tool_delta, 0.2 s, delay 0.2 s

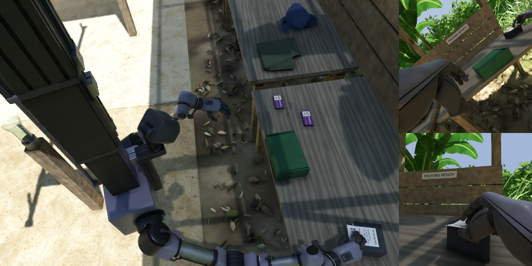R 502 1261 339, 52 52 67, 77 -63 -12, 16, tips 15 31 124, 22 63 125, 5 63 125, -11 40 66, -27 38 60. L -11 1172 934, 42 91 -3, -90 42 8, 56, tips 15 -11 124, 24 -83 125, 5 -83 125, -14 -82 121, -36 -83 109. Base. Camera 1346, -9 81 58, 99 11 0

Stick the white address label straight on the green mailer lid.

R503497497500500500489t500505500i500494500m500494500r500500499l500500500 L500500500500500500499t500500500i500500500m500500500r500500500l500501500 B500500500
